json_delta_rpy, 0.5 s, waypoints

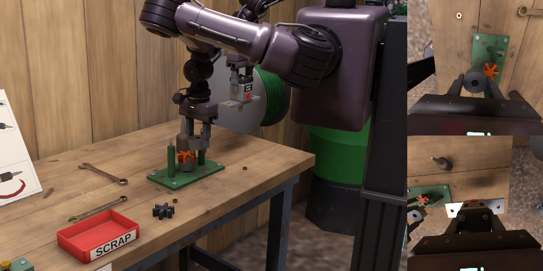R 376 -193 227, 0 0 -100, -27 -96 0, 56. L 407 46 117, 0 0 -100, 96 -27 0, 51. Base. Camera -168 1164 578, 42 -84 -33, -89 -45 1

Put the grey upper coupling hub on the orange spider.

{"right": {"position": {"x": -0.7, "y": 0.0, "z": 3.0}, "rotation": {"roll": -0.2, "pitch": 0.1, "yaw": 0.5}, "grip": 0.42}, "left": {"position": {"x": 42.1, "y": -11.8, "z": -10.7}, "rotation": {"roll": 0.3, "pitch": -0.1, "yaw": 0.2}, "grip": 0.37}, "base": {"forward": 0.0, "left": 0.1, "turn_left": 0.0}}
